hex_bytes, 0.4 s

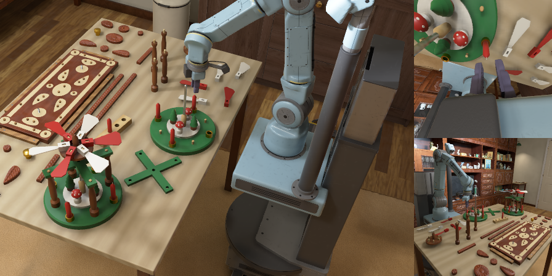R 41 1035 1315, -1 100 0, -27 0 96, 20. Base. Camera 1163, 5 69 72, 100 -8 0

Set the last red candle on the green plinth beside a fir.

800800800800800800B788005D7800
